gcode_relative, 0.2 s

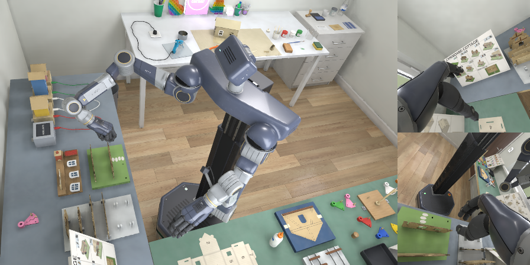R 421 -351 1005, -1 10 -100, -75 65 7, 18, tips 15 30 125, 24 63 126, 7 63 125, -10 41 66, -21 39 60. L 450 221 1110, 18 -4 -98, -97 17 -18, 96, tips 15 12 123, 21 -106 124, 4 -106 125, -13 -107 122, -28 -104 102. Base. Camera 867 487 2147, -54 -40 -74, -72 68 17

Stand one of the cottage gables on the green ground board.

T1 G91 G1 X12.3 Y7.4 Z-9.7 A2.6 B-0.6 C-7.4 S18.0
